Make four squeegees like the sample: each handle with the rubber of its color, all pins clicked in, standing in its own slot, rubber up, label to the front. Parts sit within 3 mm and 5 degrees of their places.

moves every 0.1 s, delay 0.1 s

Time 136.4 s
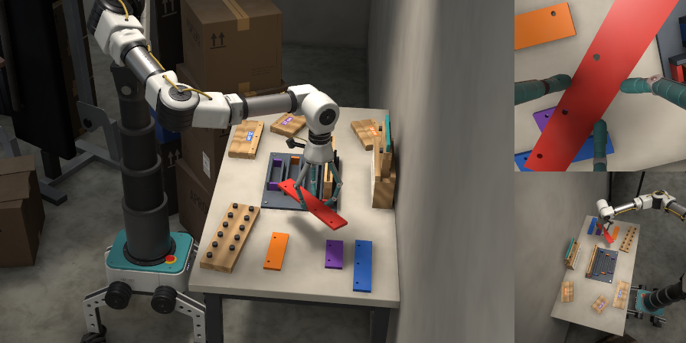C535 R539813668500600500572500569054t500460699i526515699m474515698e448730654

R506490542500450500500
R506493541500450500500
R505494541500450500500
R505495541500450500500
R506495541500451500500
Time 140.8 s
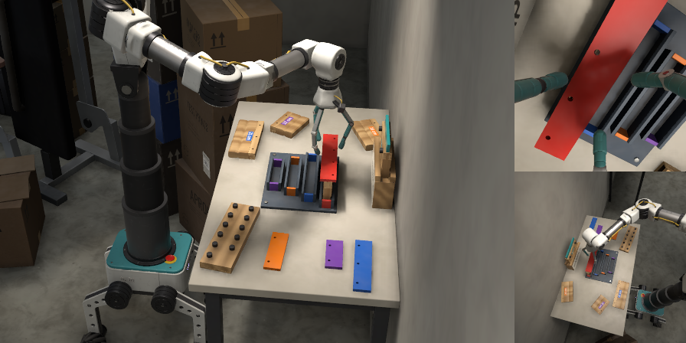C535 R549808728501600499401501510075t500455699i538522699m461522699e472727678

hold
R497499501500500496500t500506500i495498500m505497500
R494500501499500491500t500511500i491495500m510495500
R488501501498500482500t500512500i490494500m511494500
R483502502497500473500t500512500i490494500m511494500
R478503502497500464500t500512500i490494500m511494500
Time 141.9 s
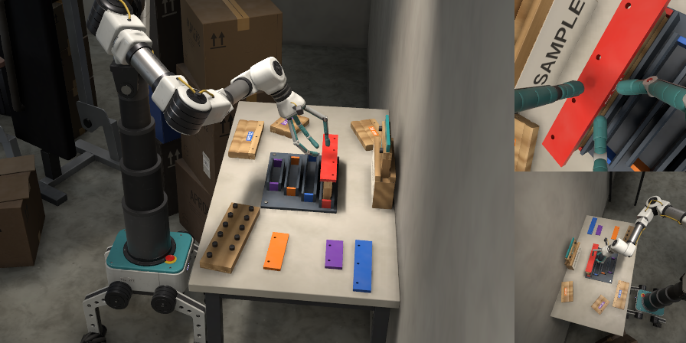C535 R544810728564576491424565508035t500477699i521512699m479512699e447742659

R484525505497499458500t500500501i500500501m500500501
R490529504496499458500t500492503m489506504
R497530504496498460500i513509506
R506526504496498467500t500496501e494535525
R512519503497498475500
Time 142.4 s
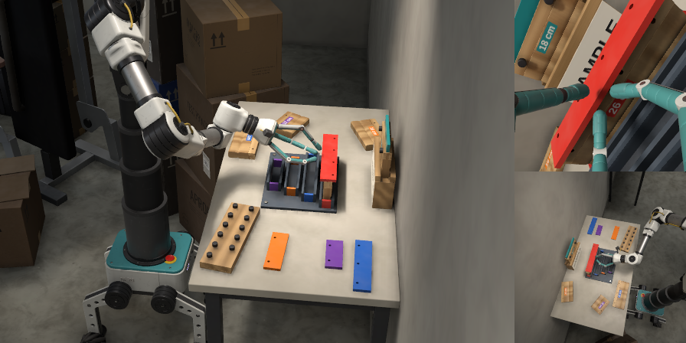C535 R542816728593534488466594505028t500479699i517510699m482510699e437759663

R513510502498499485500
R511504500
hold
hold
hold
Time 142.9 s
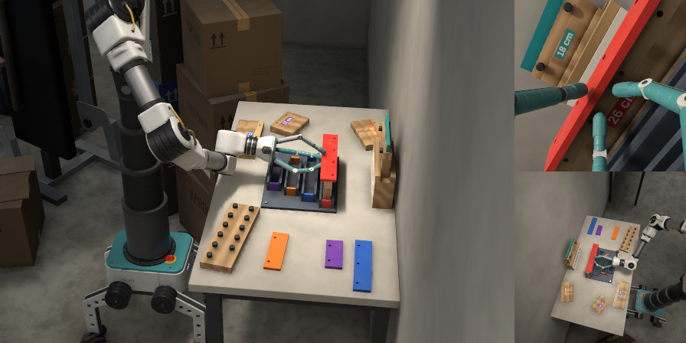C535 R547820728599512489488599502030t500478700i518511700m481511699e438765670

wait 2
R500499501
R501499501
hold
R501499501
R501499501500500499500
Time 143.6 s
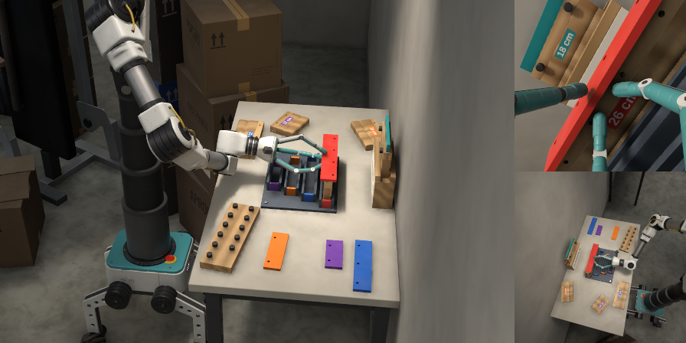C535 R548820728599512489488599502030t500478700i519511700m481511699e438765670

hold
hold
Ri501500500
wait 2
Rt500505500i496498500m504498500
hold
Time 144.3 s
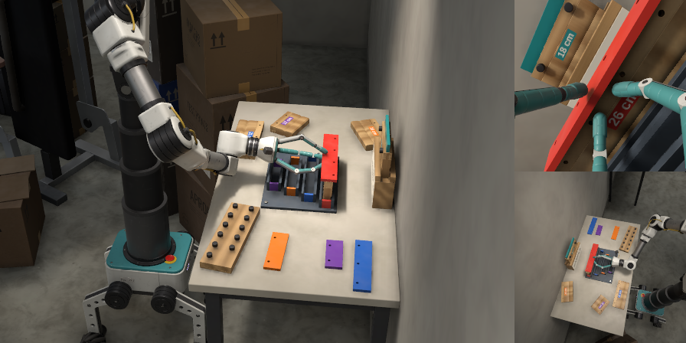C535 R548820728599512489488599502030t500478700i519511699m481511699e438766670

Rt500505500
Rt500501500i496498500m503498500
Rm503498501
Ri496498501m503498501
Ri496498500m504498500
Ri496497500m505497500
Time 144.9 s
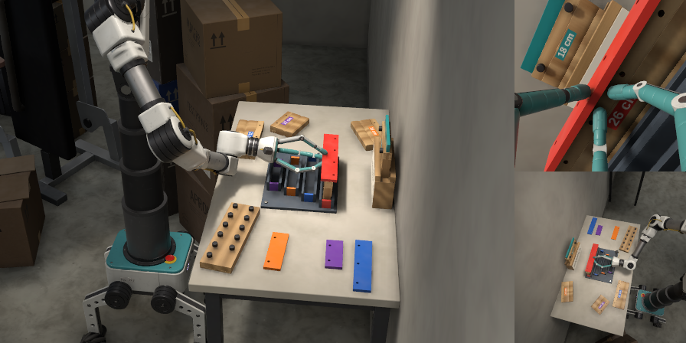C535 R548820728599512489488599502019t500482700i513508699m487507700e438766670

Ri495497500m505497500
Ri496497500m505498500
Ri496497500m505497500
Ri495497500m505497500
Rm504497500
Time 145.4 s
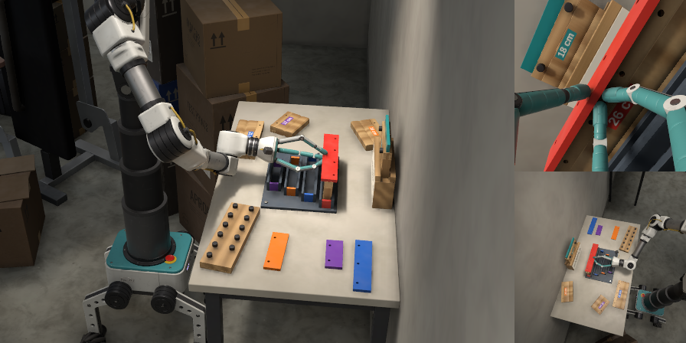C535 R548820728599512489488599502010t500482700i507504700m494504700e438765670

Rt500503499i498499499m502499499
Rt500507497i493497496m507496496
Rt500511496i488494494m512494494
R499498501
R499496501499500501500
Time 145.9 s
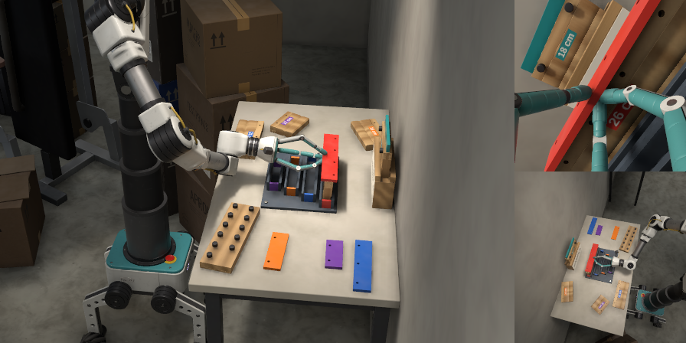C535 R548820728599512489488599502004t500484699i505502699m496502699e438765670

R500490501500501504500
R501482501501501510500
R501474501502501519500
R502467500503500530500m511493495e507462473
R503463502504500537500e517452474
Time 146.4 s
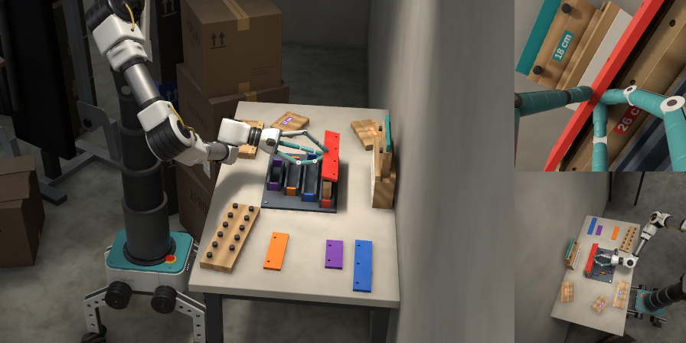C535 R549814727595530488470595504004t500485698i505503699m496502699e439759664

R503464503504499541500
R503468504504499542500
R505473504502500544500e534462503
R507478504501501545500e540474518
R509485505500501545500e547478530
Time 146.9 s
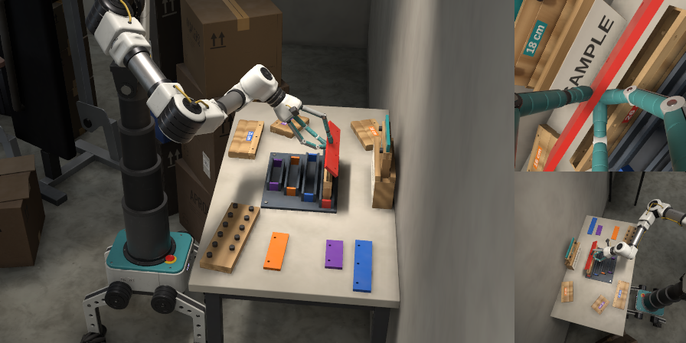C535 R550806727562577489423563508004t500485698i504503699m496502699e451742662

R510490506499501543500
R508494506498501535500
R506495505498501525500
R502497503499501515500
hold
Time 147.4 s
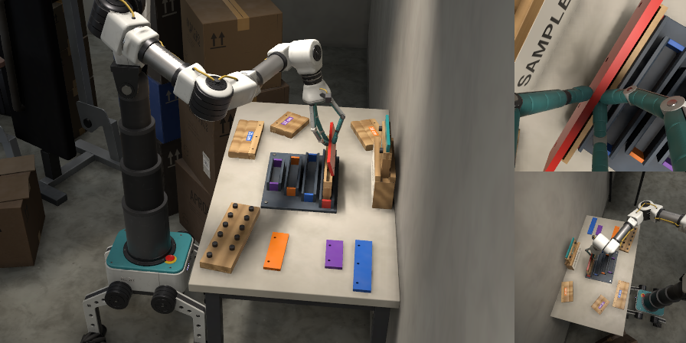C535 R551805728522597488403523509004t500485698i505502699m496502699e468734675

hold
R499498501
hold
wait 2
R499501500500500500500
R499504500501500501500
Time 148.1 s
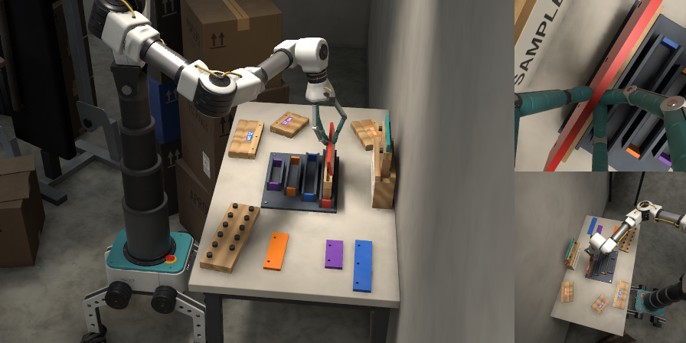C535 R551805728520597488403521509004t500485698i505502699m496502699e469734676

R500506499502500503500
R501505500502500504500
R501503501501500505500
R500501502500500506500
R500499501500501507500
